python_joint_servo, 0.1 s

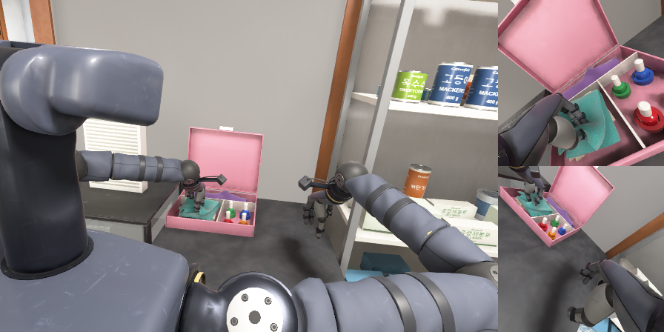R joints 121 81 -109 109 89 -64 16, 511 -386 142, 0 0 -100, 97 22 0, 52, tips 15 13 125, 23 81 125, 6 80 125, -10 40 66, -21 39 59. L joints 98 6 -106 65 63 -62 74, 705 -11 52, 9 0 -100, -99 -5 -9, 2, tips 9 -38 123, 23 -53 124, 6 -57 126, -10 -43 56, -22 -42 51. Torso joints 551. Base. Camera -184 -211 545, 94 3 -33, 7 -99 9
right.servo_j([2.115, 1.411, -1.901, 1.896, 1.548, -1.120, 0.283])
right.gripper.move(0.052)
right.move_thumb(0.015, 0.013, 0.125)
right.move_index(0.023, 0.081, 0.125)
right.move_middle(0.006, 0.080, 0.125)
right.move_ring(-0.010, 0.040, 0.066)
right.move_little(-0.021, 0.039, 0.059)
left.servo_j([1.703, 0.111, -1.852, 1.138, 1.093, -1.079, 1.284])
left.gripper.move(0.002)
left.move_thumb(0.009, -0.038, 0.123)
left.move_index(0.023, -0.053, 0.124)
left.move_middle(0.006, -0.057, 0.126)
left.move_ring(-0.010, -0.043, 0.056)
left.move_little(-0.022, -0.042, 0.051)
torso.move(0.551)
base.move(0.000, 0.000, 0.000)

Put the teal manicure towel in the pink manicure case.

right.move_thumb(0.015, 0.012, 0.124)
right.move_middle(0.007, 0.080, 0.125)
left.servo_j([1.702, 0.113, -1.853, 1.143, 1.092, -1.079, 1.287])
left.gripper.move(0.000)
left.move_thumb(0.016, -0.051, 0.118)
left.move_index(0.023, -0.051, 0.123)
left.move_middle(0.006, -0.051, 0.122)
left.move_ring(-0.010, -0.043, 0.058)
